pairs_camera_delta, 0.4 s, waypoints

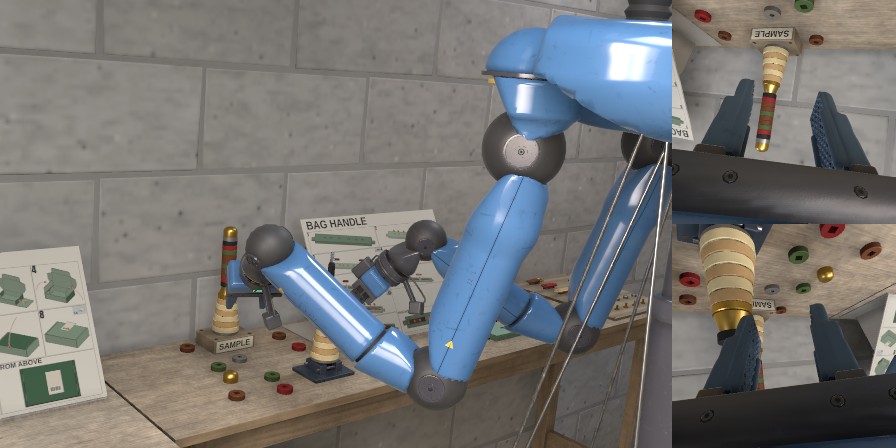R 5 168 1545, -71 62 33, -29 17 -94, 43. L -160 135 1443, -26 44 86, -96 -2 -28, 49. Base. Camera 622, 8 -98 -20

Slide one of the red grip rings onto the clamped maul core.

R: position x=-87 y=+94 z=-30 rotation rx=+1.6 ry=-12.4 rz=+0.0 grip=+3 | L: position x=-1 y=+0 z=+0 rotation rx=+0.0 ry=-0.1 rz=+0.0 | base forward=+0 left=+0 turn_left=+0.0
